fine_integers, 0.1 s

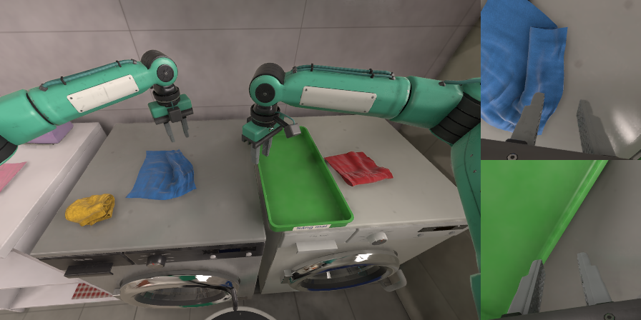R 542 -57 122, 0 0 -100, -71 71 0, 36. L 638 199 121, 0 -1 -100, 51 -86 1, 36. Base. Head 0 45. Camera 138 2 510, 70 0 -71, 0 -100 0
54234,-5700,12199,12060,-28996,11,3601,63765,19929,12073,30189,8270,-88,3645,0,0,0,-6,7837

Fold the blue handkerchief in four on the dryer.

54206,-5685,12223,12061,-29007,-1,3601,63730,19938,12089,30203,8269,-83,3645,-150,862,536,-3,7838
